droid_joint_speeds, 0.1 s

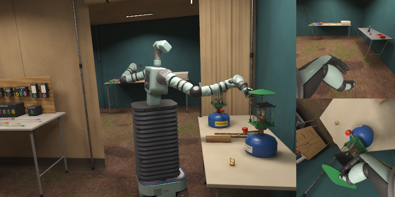R joints 39 60 -2 65 19 -103 -73, 467 -749 377, -2 -96 29, 7 -29 -96, 0, tips 13 32 104, 18 41 105, 3 42 105. L joints -67 23 92 115 123 -86 74, -3 620 388, 65 -19 -74, -8 -98 19, 30, tips 13 -18 104, 18 -61 105, 3 -60 105. Torso joints 263. Base. Camera -397 -2021 638, 16 97 -18, 98 -17 -7

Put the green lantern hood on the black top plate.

[0.02, -0.01, -0.05, -0.09, -0.04, 0.08, 0.01, 1.00, 0.000, 0.000, 0.000, 0.000, 0.000, 0.000, 0.000, 0.000, 0.000, 0.00, 0.00, 0.00, 0.00, 0.00, 0.00, 0.00, 0.62, 0.000, 0.000, 0.000, 0.000, 0.000, 0.000, 0.000, 0.000, 0.000, 0.000, 0.000, 0.000, 0.00]
